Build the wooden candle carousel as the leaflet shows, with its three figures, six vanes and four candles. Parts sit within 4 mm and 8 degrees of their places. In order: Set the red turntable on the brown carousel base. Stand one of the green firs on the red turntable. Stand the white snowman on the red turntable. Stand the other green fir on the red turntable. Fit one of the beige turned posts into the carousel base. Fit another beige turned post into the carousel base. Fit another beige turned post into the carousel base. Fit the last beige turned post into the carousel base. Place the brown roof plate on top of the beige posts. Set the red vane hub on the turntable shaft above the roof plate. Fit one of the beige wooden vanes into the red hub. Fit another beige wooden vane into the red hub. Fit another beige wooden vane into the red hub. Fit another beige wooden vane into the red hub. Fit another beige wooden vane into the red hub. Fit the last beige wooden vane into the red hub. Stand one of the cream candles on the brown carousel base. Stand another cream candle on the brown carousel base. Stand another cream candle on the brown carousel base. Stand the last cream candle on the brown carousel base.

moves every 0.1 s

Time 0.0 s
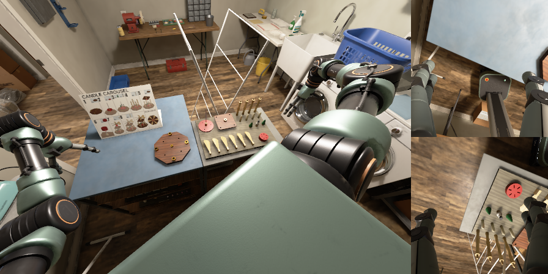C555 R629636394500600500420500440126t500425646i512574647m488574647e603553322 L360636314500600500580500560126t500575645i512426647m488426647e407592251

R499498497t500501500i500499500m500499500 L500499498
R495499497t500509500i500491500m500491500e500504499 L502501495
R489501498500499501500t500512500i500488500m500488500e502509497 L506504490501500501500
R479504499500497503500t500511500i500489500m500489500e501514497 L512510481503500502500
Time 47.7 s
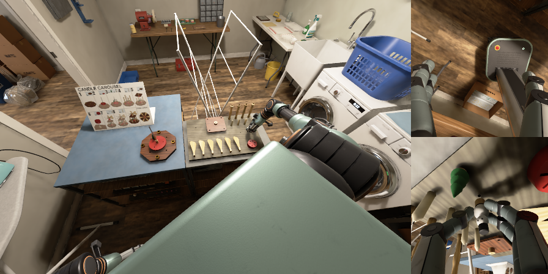C555 R575681394468594513462500408014t500485645i512515646m488516647e593594314 L421667226496600498581504558126t500575645i512426647m488426647e466618162

Rm500495498
R500498499t500505498
Ri500496499
hold
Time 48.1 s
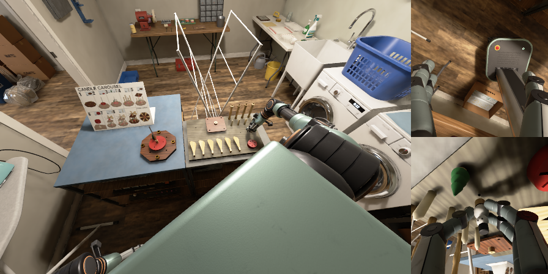C555 R575681394468594513462500408014t500485645i512515646m488516646e593593313 L421667226496600498581504558126t500575645i512426647m488426647e466618161

hold
R498493498500499500500t500506498
R495487498
R484486497498498500500m500494499
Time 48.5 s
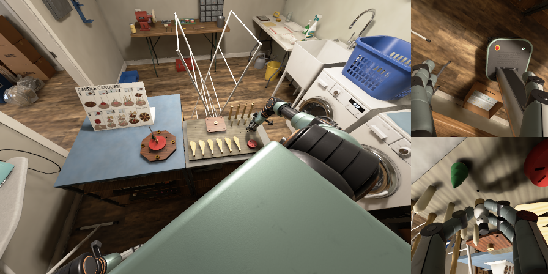C555 R574678394468594512463500407014t500485645i512515646m488516646e595592313 L421667226496600498581504558126t500575645i512426647m488426647e466618161

R470488495496497501500
R457491494495496501500
R450494493496495501500
R446495492496495502500
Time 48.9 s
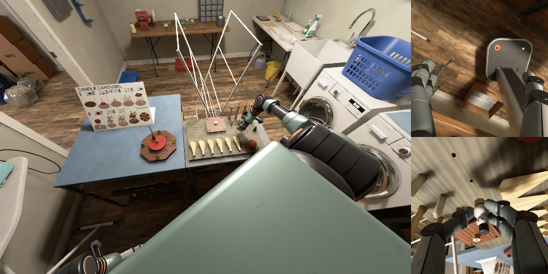C555 R555675391466594504469493405014t500485645i512515647m488515647e591595314 L421667226496600498581504558126t500575645i512426647m488426647e466618161

R446496491497496502500
R448497491497497501500
R446497490498498501500
R446497491498498501500
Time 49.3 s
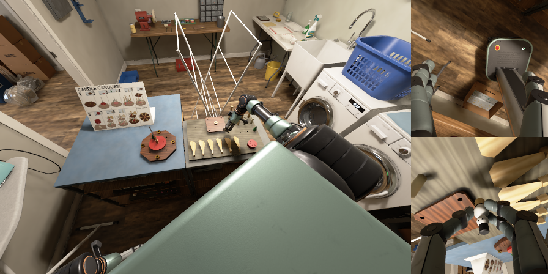C555 R532674388464593499473489404014t500485645i512515647m488515647e580604315 L421667226496600498581504558126t500575645i512426647m488426647e467618162

R447498490498498501500
R446497490
R447497490499499501500
R447497490
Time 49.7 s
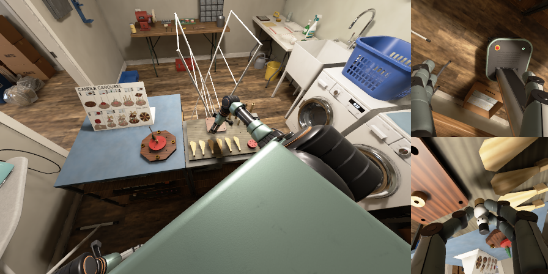C555 R509674384463593496475486404014t500485645i512515647m488515647e566612315 L421667226496600498581504558126t500575645i512426647m488426647e467618162

R447498490
R447497489
R448496489500501500500
R448496489
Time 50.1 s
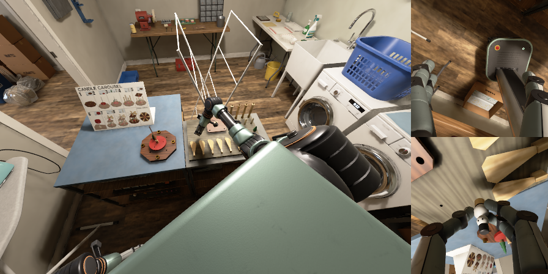C555 R486673380463593496475486404014t500485645i512515647m488515647e548616313 L421667226496600498581504558126t500575645i512426647m488426647e467618162

R447497489500501500500
R448497490501501500500
R447497489501502500500
R447497488502502500500
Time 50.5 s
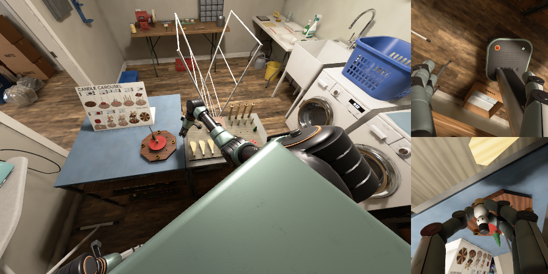C555 R463672376463593498473487405014t500485645i512515647m488515647e530616311 L421667226496600498581504558126t500575645i512426647m488426647e467618161

R447497488502502499500
R448497488503502499500
R450499489503502499500
R456503490503502499500
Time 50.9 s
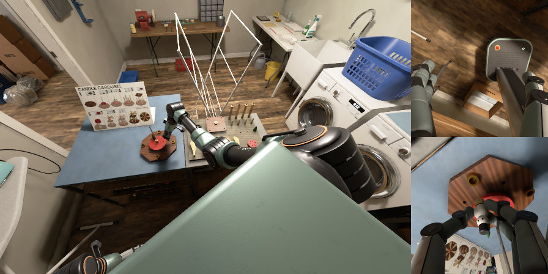C555 R440672372465594502470491405014t500485645i512515647m488515647e512612309 L421667226496600498581504558126t500575645i512426647m488426647e467618162

R465505492504501499500
R479508495
R490510498
R498507500
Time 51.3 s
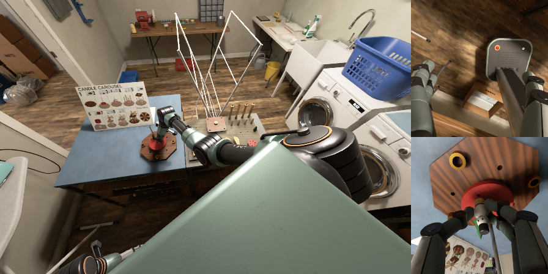C555 R432676371466594505469494405014t500485645i512515647m488515647e504607309 L422667226496600498581504558126t500575645i512426647m488426647e468618161

hold
hold
hold
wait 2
Rm500493497
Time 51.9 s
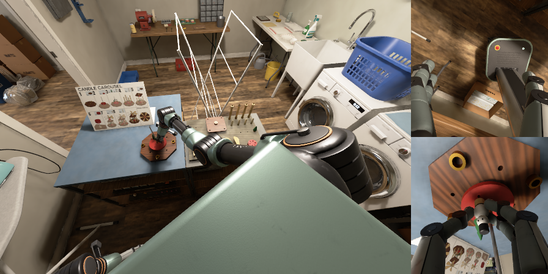C555 R432676371465594505469494405014t500485645i512515647m488515647e504607309 L421667226497600498581504558126t500575645i512426647m488426647e467618161

R502499500
hold
hold
hold
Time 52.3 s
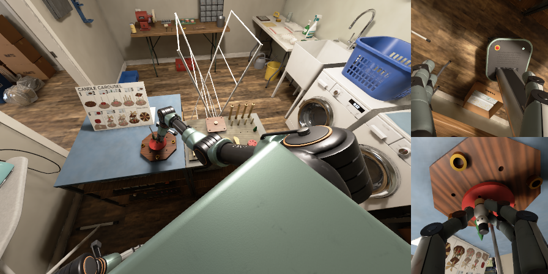C555 R432676371465594505469494405013t500485645i512515646m488515647e504607309 L421667226496600498581504558126t500575645i512426647m488426647e467618161

R501500499499499501500
R502501499497498501500
hold
R501500500
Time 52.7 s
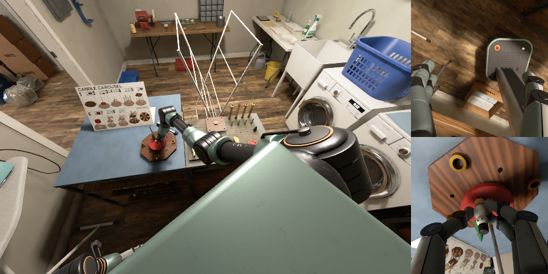C555 R432677371465594502471491405013t500485645i512515646m488515647e504606311 L421667226496600498581504558126t500575645i512426647m488426647e467618161

hold
hold
hold
hold
R501500500
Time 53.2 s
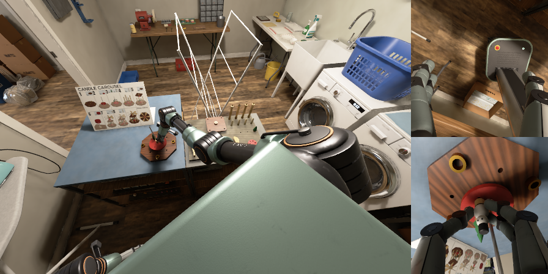C555 R432677371465594502471491405013t500485645i512515646m488515647e504606311 L421667226496600498581504558126t500575645i512426647m488426647e467618161

hold
R501500500
R501500499
R501500499
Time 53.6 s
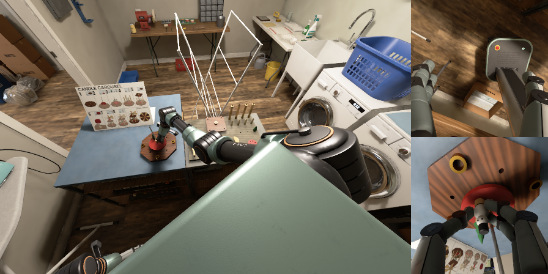C555 R432678371465594502471491405013t500485645i512515646m488515647e504605311 L421667226496600498581504558126t500575645i512426647m488426647e467618161

R501502499
R501502499
R501501499
hold
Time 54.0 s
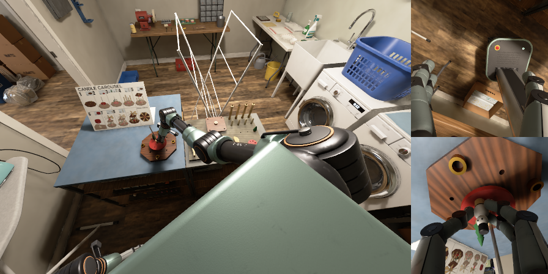C555 R432679371465594502471491405013t500485645i512515646m488515647e504605311 L421667226496600498581504558126t500575645i512426647m488426647e467618161

R501499499500500499500
hold
hold
hold
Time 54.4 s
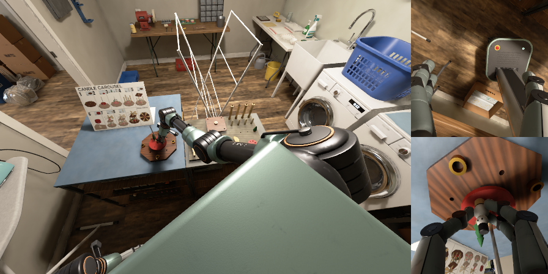C555 R432679371466594502471491405013t500485645i512515646m488515647e504605311 L421667226496600498581504558126t500575645i512426647m488426647e467618161

R501501500499499501500
R501502501
R502501501499500501500
hold
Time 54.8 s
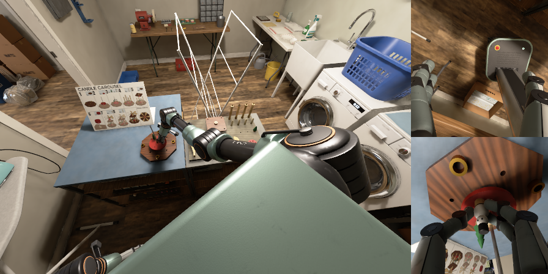C555 R433680371464593500472489405013t500485645i512515646m488515647e503604313 L421667226496600498581504558126t500575645i512426647m488426647e467618161

hold
hold
Rt500505498m500495498
Rt500502499i500498499m500498499
Rt500499500i500501500m500501500
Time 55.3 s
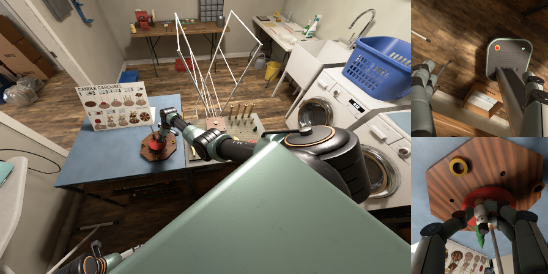C555 R433680371464593500472489405014t500484645i512515646m488515647e504604313 L421667226496600498581504558126t500575645i512426647m488426647e467618161

Rt500498500i500502500m500502500
Rt500497500i500503500m500503500
Rt500496500i500504500m500504500
Rt500494500i500506500m500506500
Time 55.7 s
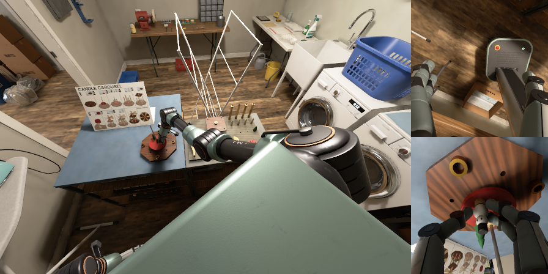C555 R433680371464593500472489405020t500481646i512518647m488518647e504604313 L421667226496600498581504558126t500575645i512426647m488426647e467618161

hold
hold
hold
Ri500501500
R501497499
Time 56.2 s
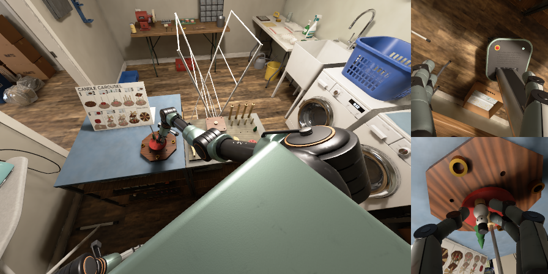C555 R433680371464593500472489405030t500476646i512523647m488523647e504604313 L421667226496600498581504558126t500575645i512426647m488426647e467618161

R502495499
R503490499
R504484500
R505479501
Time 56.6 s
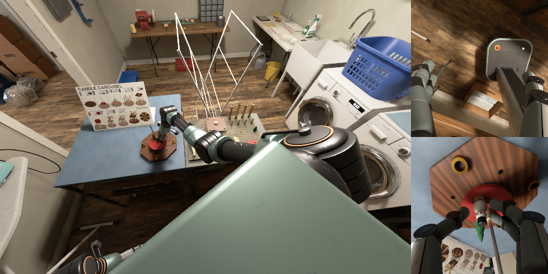C555 R433676371464593500472489405030t500476646i512523647m488523647e505606311 L421667226497600498581504558126t500575645i512426647m488426647e467618161

R507477501
R509479501499501500500
R511484502498503500500
R515489503497505499500
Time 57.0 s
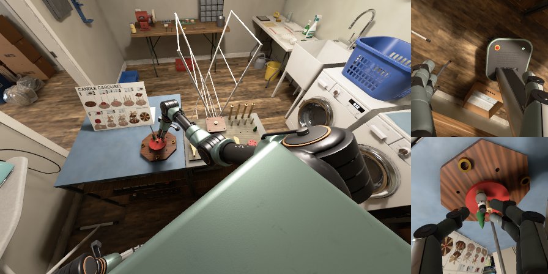C555 R437668372464593500469488406030t500476646i512523647m488523647e508608310 L421667226497600498581504558126t500575645i512426647m488426647e467618161

R520492504497507499500
R527495504496510499500
R533497505494512498500
R541498507494513498500
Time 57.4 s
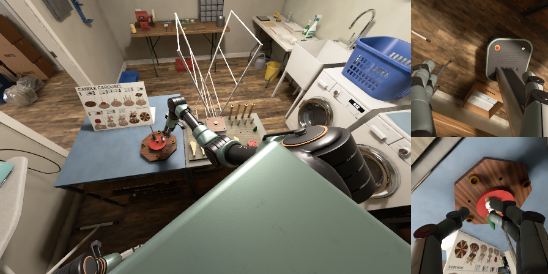C555 R448666374466594499456483412030t500476646i512523647m488523647e515612311 L421667226497600498581504558126t500575645i512426647m488426647e467618161

R546498509494515498500t500499500
R552500509494517497500
R555500509494518496500
R555501508495517496500
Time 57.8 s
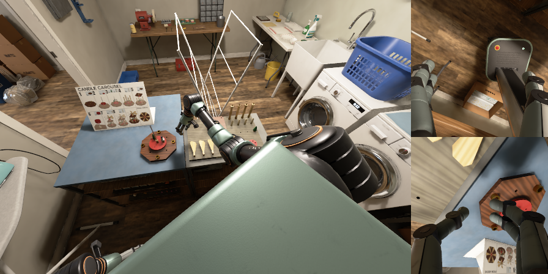C555 R469666378470595498435478427031t500475646i512523647m488523647e530616312 L421667226496600498581504558126t500575645i512426647m488426647e467618161

R556501509496518496500
R554501508496517496500
R554501508496517495500
R555501508496518495500
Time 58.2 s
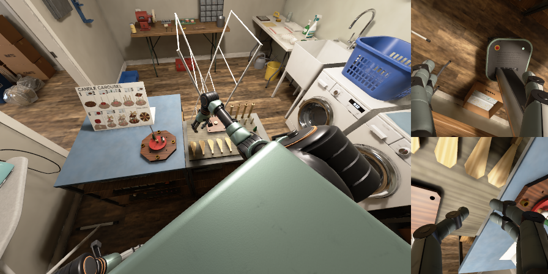C555 R494666382476597500417479448031t500475646i512523647m488523647e548616314 L421667226496600498581504558126t500575645i512426647m488426647e467618161

R554501508497518495500
R554500508498518495500
R555500507498518495500
R555500507498518495500
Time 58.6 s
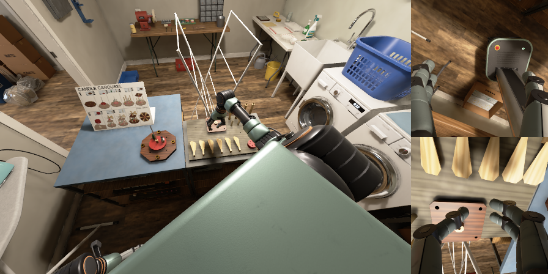C555 R517667385483599501405484474031t500475646i512523647m488523647e566612315 L421667226496600498581504558126t500575645i512426647m488426647e467618161

R554500507498518495500
R553500507499518495500
R554500507499519494500
R553500506499519495500
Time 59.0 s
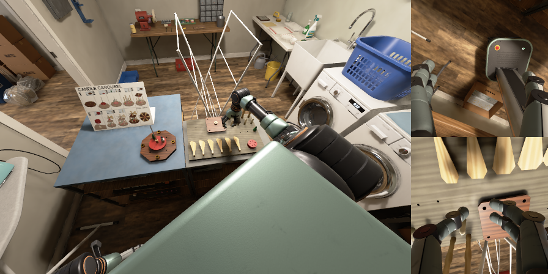C555 R541668389492600503400492502031t500475646i512523647m488523647e580604315 L421667226496600498581504558126t500575645i512426647m488426647e467618162

R550500505500519495500
R549500505501518495500
R550500505501519496500
R546500505501518496500
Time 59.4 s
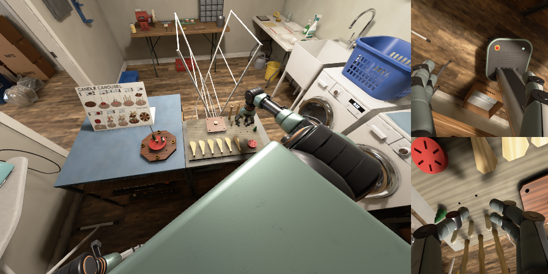C555 R563668391499600504404498529031t500475646i512523647m488523647e590595315 L421667226496600498581504558126t500575645i512426647m488426647e467618162

R543501504502517496500
R537502503502516497500
R531502503502514498500
R524502502503511499500
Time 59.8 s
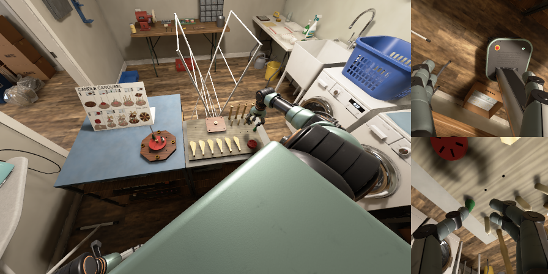C555 R580670393504600506414501551031t500475646i512523647m488523647e595590315 L421667226496600498581504558126t500575645i512426647m488426647e467618162

R520503501503510499500
R514506500502507499500
R509509500501505499500
R504509500
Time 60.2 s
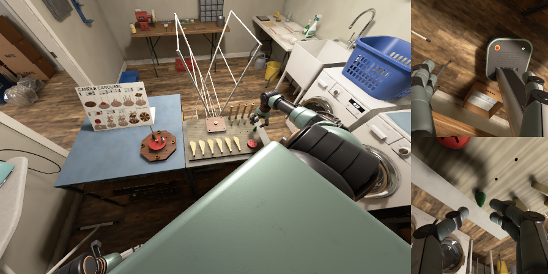C555 R586673394506599508421500561031t500475646i512523647m488523647e595590315 L421667226496600498581504558126t500575645i512426647m488426647e466618162

R501506500
R500503499
hold
R499499499
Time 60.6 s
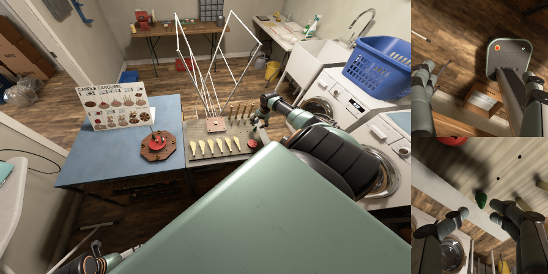C555 R587675394507599508421500561031t500475646i512523647m488523647e594591315 L421667226496600498581504558126t500575645i512426647m488426647e467618161

hold
hold
R500502500
R499507501
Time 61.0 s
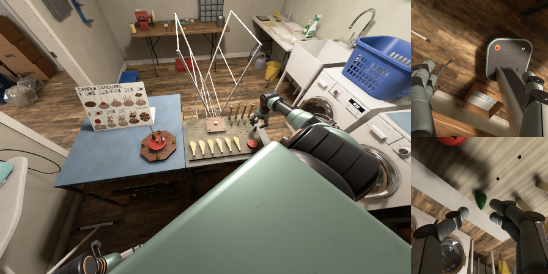C555 R587676394507599508421500561031t500475646i512523647m488523647e593592315 L421667226496600498581504558126t500575645i512426647m488426647e466618162

R499514501
R499520501
R500519501
R500514500
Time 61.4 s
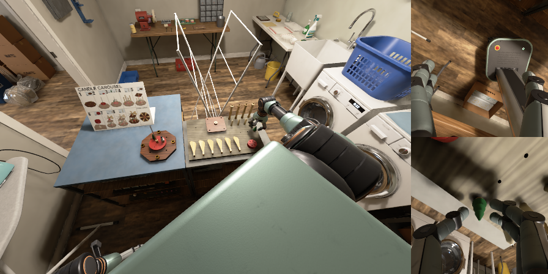C555 R587683395506599508421500561031t500475646i512523647m488523647e587597316 L421667226496600498581504558126t500575645i512426647m488426647e467618162

R500507499
hold
hold
Rt500502500i500498500m500498500
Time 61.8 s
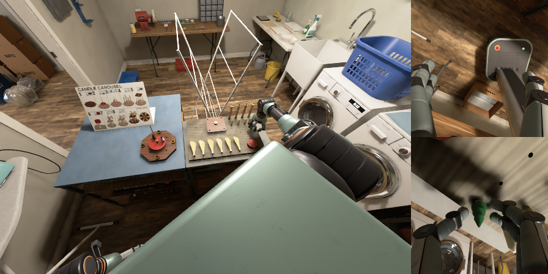C555 R587686395507599508421500561031t500475646i512523647m488523647e585598316 L421667226496600498581504558126t500575645i512426647m488426647e467618162

Rt500505500i500495500m500495500
Rt500505500m500495500
Rt500505500i500495500m500495500
Rt500505500i500495500m500495500
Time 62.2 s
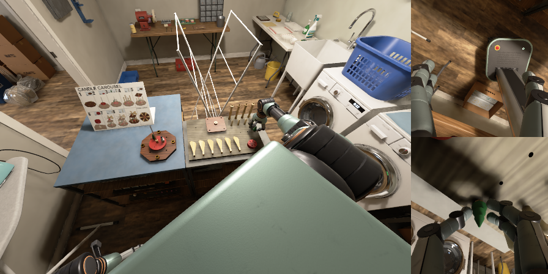C555 R587686395507599508421500561020t500481646i512518647m488518647e586598316 L421667226496600498581504558126t500575645i512426647m488426647e467618161

Rt500505500i500495500m500495500
Rt500505500i500495500m500495500
Rt500501500i500499500m500495500
Rt500503499i500498499m500498499
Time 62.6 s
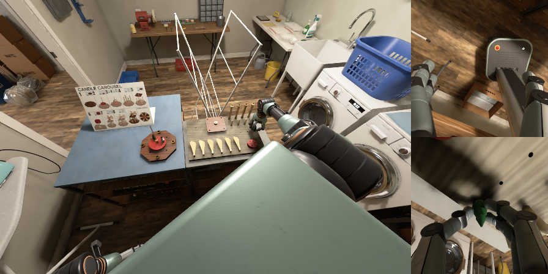C555 R587685396507599508421500561015t500483646i512515647m488514647e586598316 L421667226496600498581504558126t500575645i512426647m488426647e467618162

Rt500507497i500495498m500496498
hold
R500498499t500507497m500496498
R499495499
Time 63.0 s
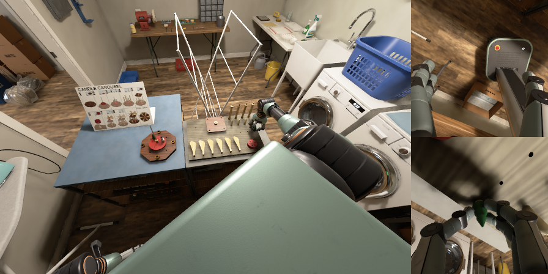C555 R587685395507599508421500561013t500484645i512515647m488514647e586598316 L421667226496600498581504558126t500575645i512426647m488426647e467618162

R500492499
R500489499i500494498m500495498
R499490499
R499492498t500507498
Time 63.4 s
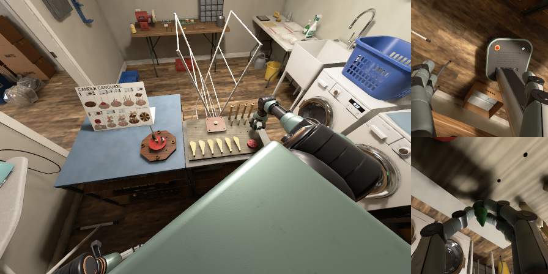C555 R587682396507599508421500561013t500484645i512515647m488514646e588597316 L421667226496600498581504558126t500575645i512426647m488426647e467618162

R500495498500501501500
R500497499
R500498499500500500500
hold
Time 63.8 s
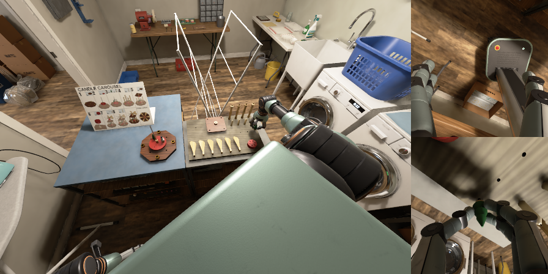C555 R587681396506599508421500562013t500484646i512515647m488514646e589596316 L421667226496600498581504558126t500575645i512426647m488426647e467618162

hold
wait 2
R499499498
hold
hold
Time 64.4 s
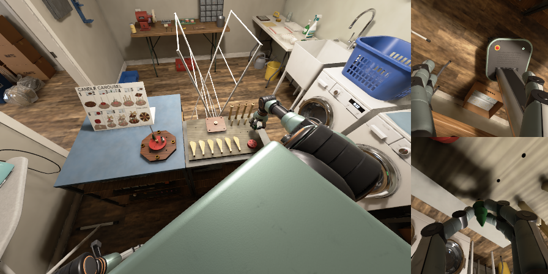C555 R587681395506599508421500561013t500484646i512515647m488514646e589596316 L421667226496600498581504558126t500575645i512426647m488426647e467618162

R499492499
R496487498500499500500
R485487496500496501500
R472490494500493503500
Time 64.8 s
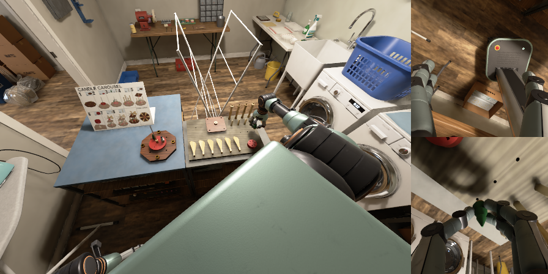C555 R583677395506599508420499559013t500484646i512515647m488514646e591594315 L421667226496600498581504558126t500575645i512426647m488426647e466618161

R460493492500490505500
R452495491500489506500
R448496490501489506500
R449496490502489506500
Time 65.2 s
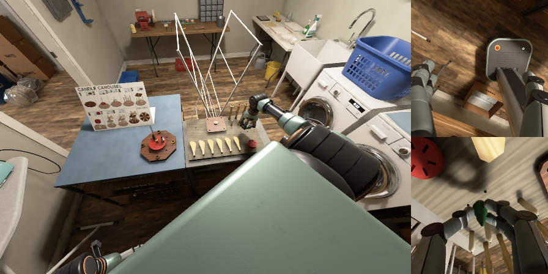C555 R564675392497600509412493546013t500484646i512515647m488514646e590597313 L421667226496600498581504558126t500575645i512426647m488426647e467618161

R449496489502490507500
R450496490503491507500
R449497490504491507500
R449497489504491507500
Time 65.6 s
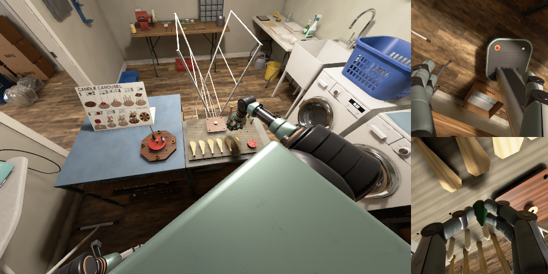C555 R542675388486598512407482533013t500484646i512515647m488514646e585604311 L421667226496600498581504558126t500575645i512426647m488426647e467618162

R448497489504491508500
R450497489504491508500
R454497490504493507500
R458497491504494507500
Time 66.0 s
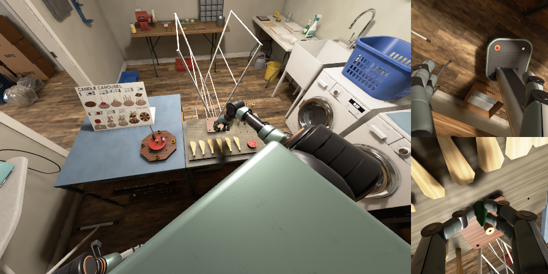C555 R520674384473595516406471519013t500484646i512515647m488514646e577611307 L421667226496600498581504558126t500575645i512426647m488426647e467618162

R469497492503496505500
R481498495502497503500
R491498497
R498499499501500501500
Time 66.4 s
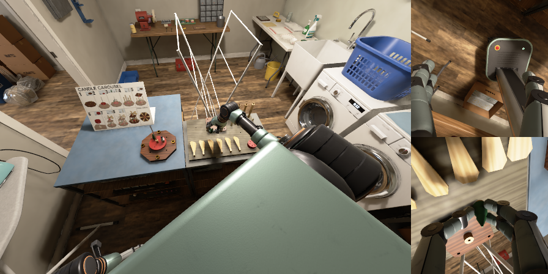C555 R511673382468593517407465514013t500484646i512515647m488514646e572615306 L421667226496600498581504558126t500575645i512426647m488426647e467618162

hold
hold
B500500501
B503504511
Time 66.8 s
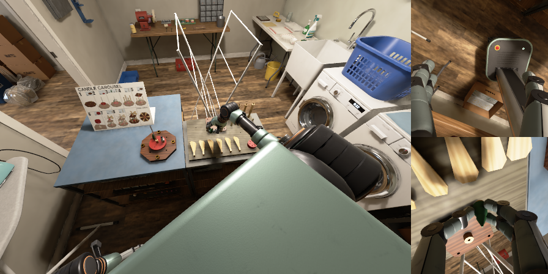C555 R510673382467593518408465514013t500484646i512515647m488514646e573615305 L421667226496600498581504558126t500575645i512426647m488426647e467618162

B507512529
B510518544
B511521550
R496498498 B510519546
